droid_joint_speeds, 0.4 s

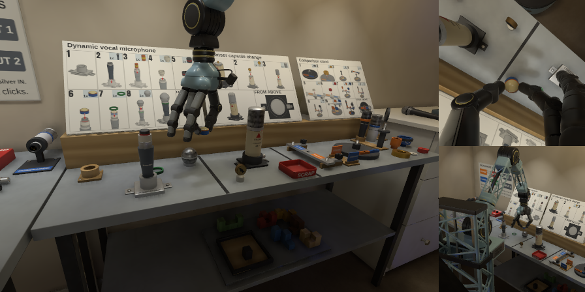R joints 7 38 9 105 -10 37 -94, 713 -1 139, 1 -1 -100, -22 98 -1, 25, tips 0 -26 176, 30 95 176, 0 23 178, -30 95 176. Torso joints 506. Camera 208 376 293, 71 -62 -33, -65 -76 3

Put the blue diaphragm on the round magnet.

[-0.34, -0.17, -0.08, -0.06, 0.14, 0.23, 0.69, 0.94, 0.000, 0.014, -0.008, 0.000, 0.000, 0.000, 0.000, -0.021, -0.010, 0.000, 0.000, 0.000, 0.000]
